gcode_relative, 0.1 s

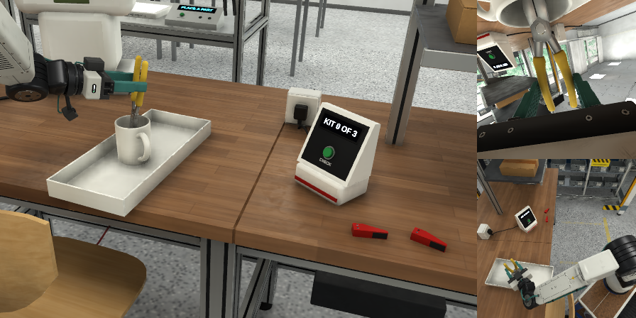R 701 471 191, 98 0 -18, 0 100 0, 54. Camera 383 -511 551, 45 76 -47, 87 -49 5

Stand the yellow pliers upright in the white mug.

G91 G1 X0.2 Y0.4 Z-13.4 A0.0 B0.0 C0.0 S44.0
